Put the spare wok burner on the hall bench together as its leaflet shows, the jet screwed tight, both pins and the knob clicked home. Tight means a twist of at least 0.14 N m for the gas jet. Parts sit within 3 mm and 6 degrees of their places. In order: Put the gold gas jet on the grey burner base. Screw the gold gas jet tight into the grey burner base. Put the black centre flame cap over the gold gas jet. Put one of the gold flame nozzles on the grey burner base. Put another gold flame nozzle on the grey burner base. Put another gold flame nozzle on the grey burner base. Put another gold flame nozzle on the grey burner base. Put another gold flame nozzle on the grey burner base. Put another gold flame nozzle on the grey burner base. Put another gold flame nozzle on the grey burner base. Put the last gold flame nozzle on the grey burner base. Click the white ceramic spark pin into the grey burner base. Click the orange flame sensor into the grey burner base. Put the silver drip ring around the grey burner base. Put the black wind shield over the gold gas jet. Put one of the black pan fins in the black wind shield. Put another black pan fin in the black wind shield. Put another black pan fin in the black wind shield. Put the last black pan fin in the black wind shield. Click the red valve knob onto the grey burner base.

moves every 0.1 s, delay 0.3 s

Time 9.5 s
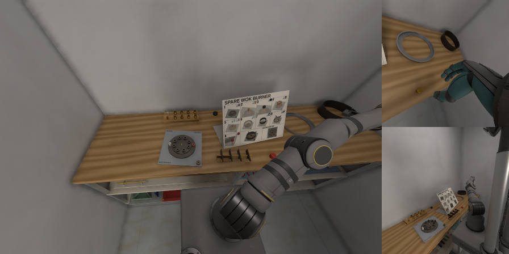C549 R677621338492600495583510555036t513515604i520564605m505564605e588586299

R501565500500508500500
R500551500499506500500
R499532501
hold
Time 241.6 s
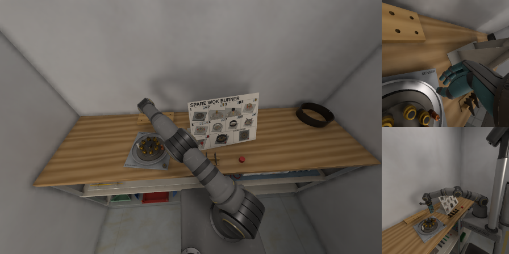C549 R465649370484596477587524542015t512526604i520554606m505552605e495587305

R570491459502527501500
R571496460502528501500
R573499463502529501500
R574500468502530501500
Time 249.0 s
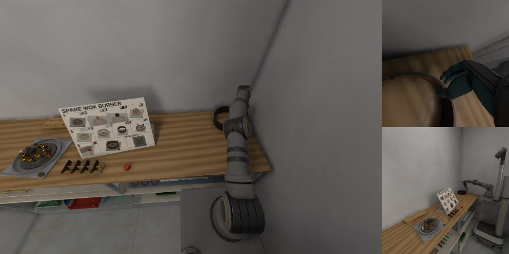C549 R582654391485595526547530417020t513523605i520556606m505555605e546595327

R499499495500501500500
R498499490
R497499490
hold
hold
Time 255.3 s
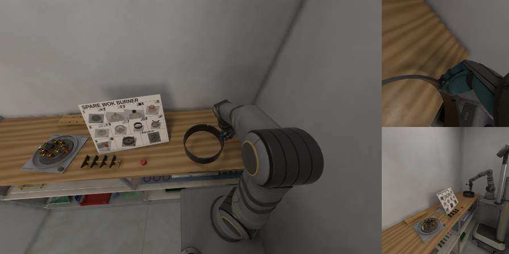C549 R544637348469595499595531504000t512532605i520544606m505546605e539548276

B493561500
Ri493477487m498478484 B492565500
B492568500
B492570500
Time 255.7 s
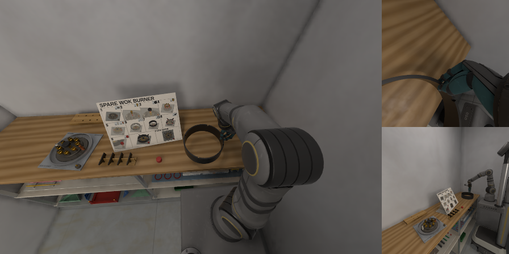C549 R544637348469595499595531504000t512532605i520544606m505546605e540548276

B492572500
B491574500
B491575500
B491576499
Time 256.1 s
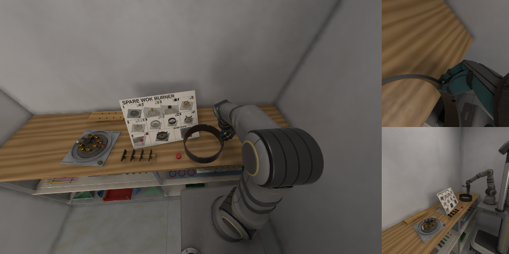C549 R544637348469595499595531504000t512532605i520544606m505546605e540548276

B491577499
B491577500
B491576500
B491575500
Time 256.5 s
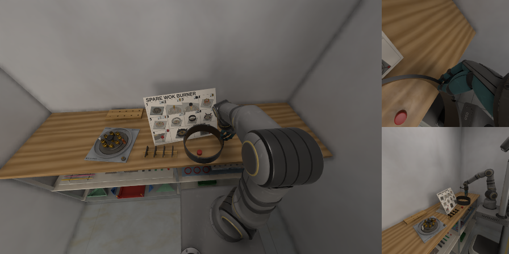C549 R544637348469595499595531504000t512532605i520544606m505546605e540548276

B491573500
B492571500
B492569499
B492567499
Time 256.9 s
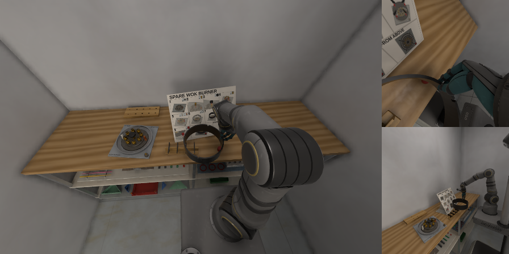C549 R544637348469595499595531504000t512532605i520544606m505546605e541548276

B493564500
B493560500
B493556500
B494552500
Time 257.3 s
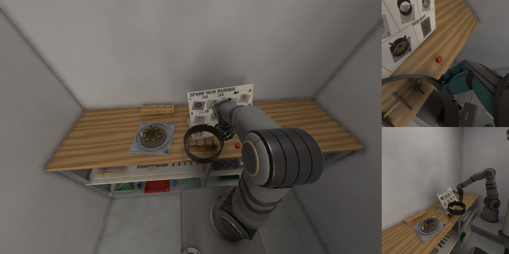C549 R544637348469595499595531504000t512532605i520544606m505546605e540548276

B495547500
B495543500
B495538500
B496532500
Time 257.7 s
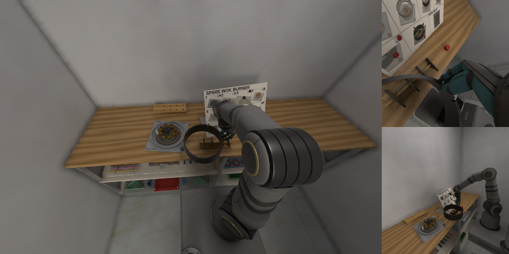C549 R544637348469595499595531504000t512532605i520544606m505546605e539548276

B497527500
B498521500
Rt509544467 B498516500
B499510500
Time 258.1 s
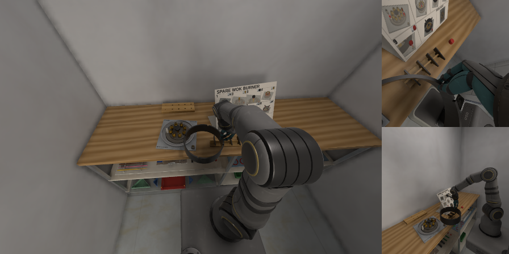C549 R544637348469595499595531504000t512532605i520544606m505546605e538548276

hold
hold
hold
hold
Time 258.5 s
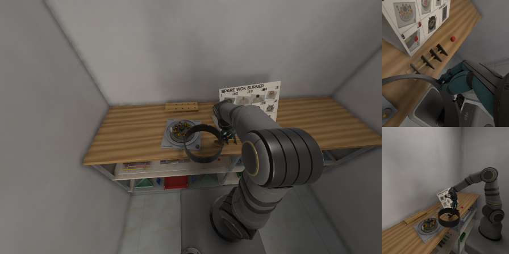C549 R544637348469595499595531504000t512532605i520544606m505546605e537548275

hold
R499496505500498501500
R497492512500496500500
R491485527501491497500
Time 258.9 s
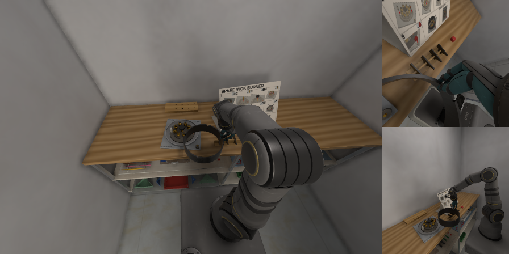C549 R544637348469595499595531504000t512532605i520544606m505546605e537548275

R485479541502486495500
R476475553502480494500
R468474560501476493500
R460477563500473494500
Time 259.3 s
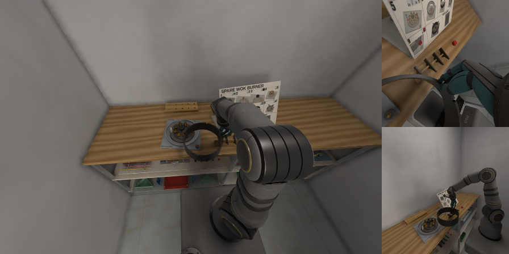C549 R543635353472596498596528510000t512532605i520544606m505546605e535548277

R454482563499472495500
R448489561498471496500
R445495558496469498500
R442502555495467501500
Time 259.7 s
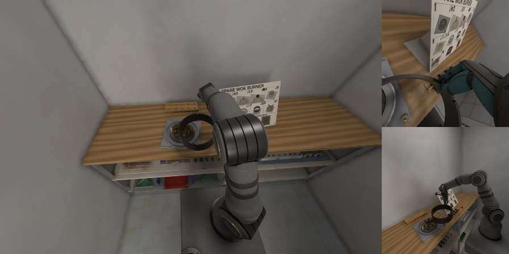C549 R532627371483598493592519535000t513532605i520544606m505546605e525552287

R442508553494466504500
R446515551494466508500
R453522548494466511500
R467530539495471512500
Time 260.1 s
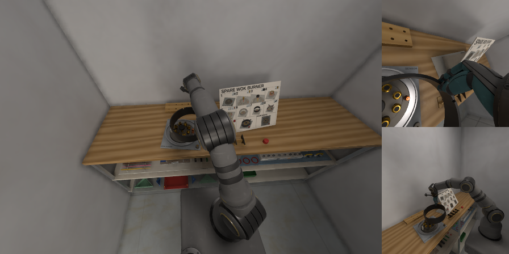C549 R515626390491598484575518563000t513532605i520544606m505545605e517563300

R480535528496478511500
R491532516498487508500
R496525507
R499515502499498503500
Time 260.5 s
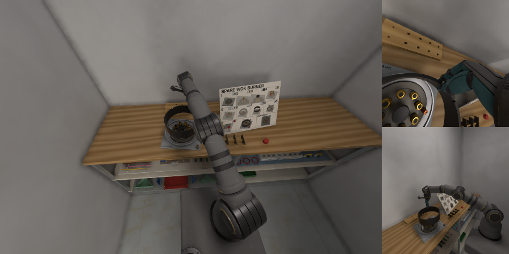C549 R500634404490596474547528584000t513532605i520544606m505546605e516580316

hold
hold
R502499499498500501500
hold
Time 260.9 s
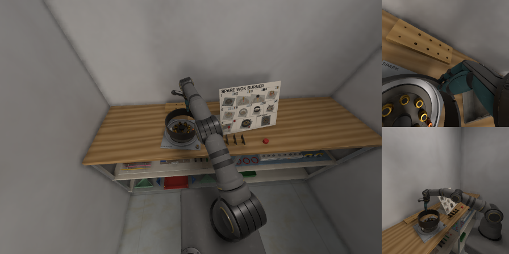C549 R498642407487595473538530587000t513532605i520544606m505546605e518587320

hold
R502498498498500500500
hold
hold
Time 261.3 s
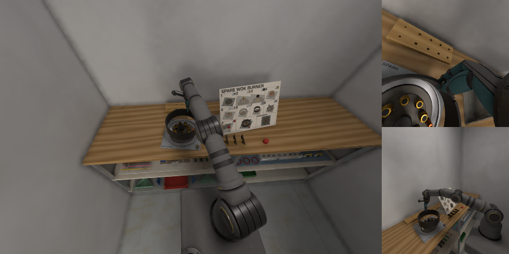C549 R498642407487595472538530587000t513532605i520544606m505546605e518588321

hold
R501492498498505500500
R502486496498510500500
R505483490498517500500
R508484483498522500500
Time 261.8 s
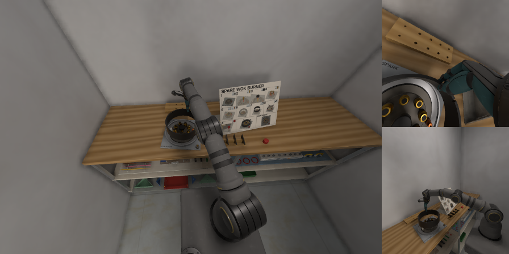C549 R498642407487595472538531587000t513532605i520544606m505546605e518588321

R510488478498525500500
R510492477498527500500
R510496478498527501500
R510497479498527501500
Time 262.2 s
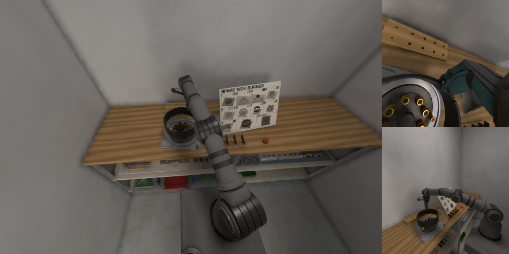C549 R499639405484595474551531580000t513532604i520544606m505546605e517586319

R510498479497527501500
R509498480497527500500
R509498481498527500500
R508498481498527501500
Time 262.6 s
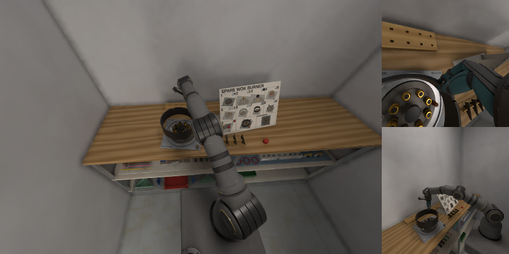C549 R501637399477595479573531561000t513532604i520544606m505546605e515578314

R509498481498527501500
R508498481498527501500
R508498481498527501500
R508498480498527501500
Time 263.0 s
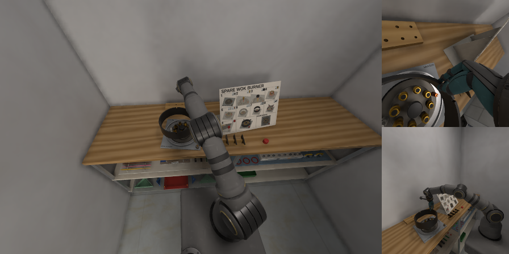C549 R504637393472595486588531536000t513532604i520544606m505546605e514575311

R509498480499527502500
R509498479499527502500
R509498478499527502500
R509498478499527501500
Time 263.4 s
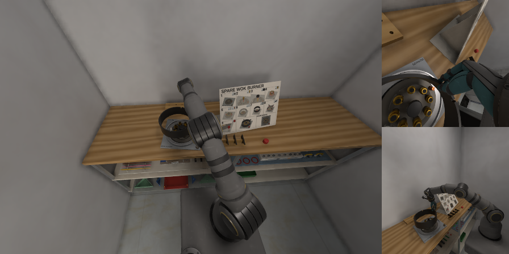C549 R506637387469595494595532508000t513532605i520544606m505546605e513573309

R510498476499526501500
R510500476499525501500
R509503479499520502500
R506506485500515502500
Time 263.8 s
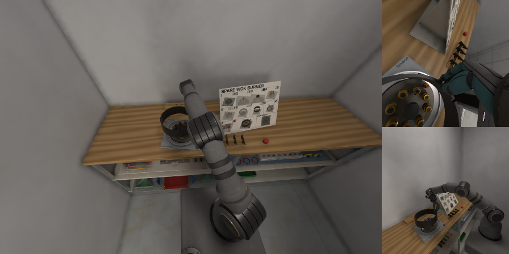C549 R508637380468595503592532479000t513532604i520544606m505546605e513570306

R504505492
hold
hold
hold
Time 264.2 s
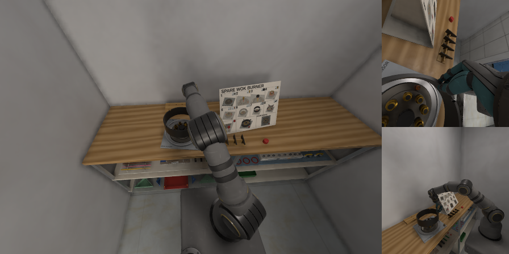C549 R511638374470595510584532457000t513532605i520544606m505546605e513567303

R502507499503499503500
R502515498505498503500
R502524498505498503500
R501528498
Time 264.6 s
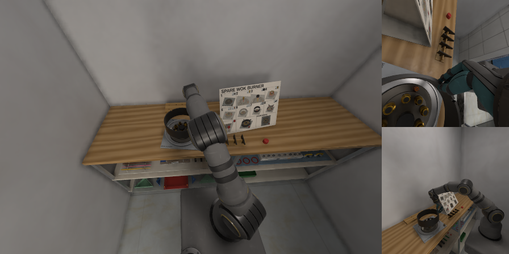C549 R511639373470595511583532454000t513532605i520544606m505546605e513566302

R501528499
R501525500
R501515500
R501507500
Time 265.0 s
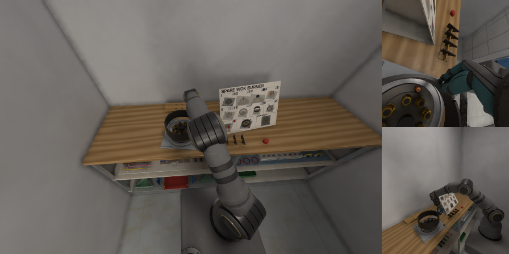C549 R511646373469594514583535457000t513532604i520544606m505546605e513566302

R501501500501500502500
hold
hold
hold
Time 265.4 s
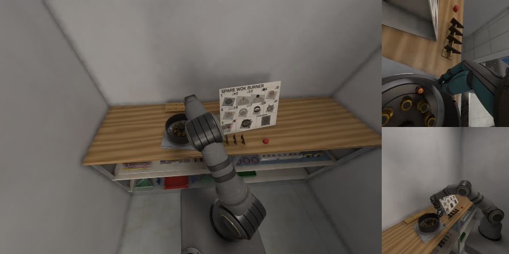C549 R511653372469594514583534457000t513532605i520544606m505546605e511568303

R501498500501500502500
hold
R501499500501500501500i493478488
R500499500500500500500
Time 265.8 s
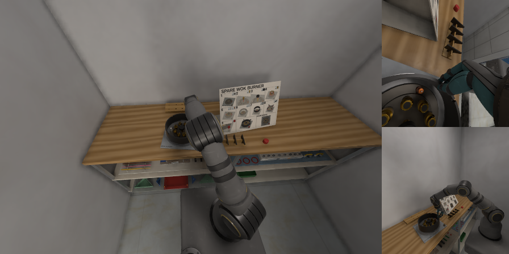C549 R511653373468594515583535457000t513532604i520544606m505546605e511568303

R500500500
R500500500499500500500
R500501500
R501502500
R501507500
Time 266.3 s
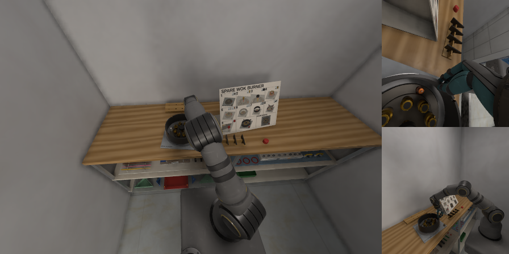C549 R511654373469594514584534457000t513532604i521544606m505546605e511569304

R501510500
R501509500
hold
hold
